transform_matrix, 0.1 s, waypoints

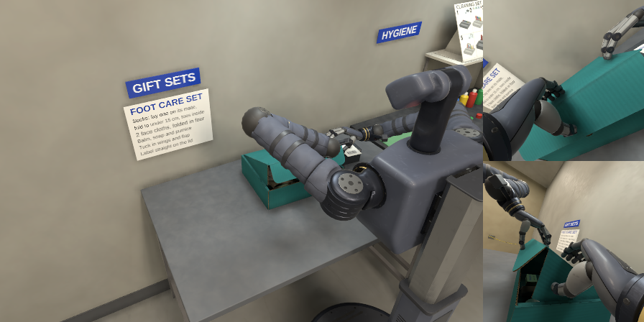R 545 -153 976, -1 84 -54, 38 50 77, 60, tips 15 9 124, 21 84 125, 4 84 125, -12 84 122, -27 87 109. L 508 20 995, 32 -2 -95, -95 6 -32, 75, tips 15 -3 125, 21 -92 126, 4 -93 125, -13 -89 121, -28 -91 109. Base. Camera -423 731 1809, 74 -33 -58, -43 -90 -3
right matrix: -0.924 0.382 -0.006 0.545 0.203 0.505 0.839 -0.153 0.324 0.774 -0.544 0.976; gripper: 0.060; thumb: 0.015 0.009 0.124; index: 0.021 0.084 0.125; middle: 0.004 0.084 0.125; ring: -0.012 0.084 0.122; little: -0.027 0.087 0.109
left matrix: -0.060 -0.946 0.318 0.508 -0.998 0.056 -0.021 0.020 0.002 -0.318 -0.948 0.995; gripper: 0.075; thumb: 0.015 -0.003 0.125; index: 0.021 -0.092 0.126; middle: 0.004 -0.093 0.125; ring: -0.013 -0.089 0.121; little: -0.028 -0.091 0.109
base: 0.000 0.000 0.000

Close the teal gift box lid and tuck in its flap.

right matrix: -0.924 0.383 -0.006 0.545 0.203 0.505 0.839 -0.154 0.324 0.774 -0.544 0.975; middle: 0.004 0.083 0.125
left matrix: -0.060 -0.913 0.404 0.509 -0.998 0.053 -0.028 0.020 0.004 -0.405 -0.914 0.989; gripper: 0.056; thumb: 0.015 -0.008 0.125; index: 0.021 -0.088 0.126; middle: 0.004 -0.090 0.125; little: -0.028 -0.090 0.109
base: 0.000 0.000 -0.001
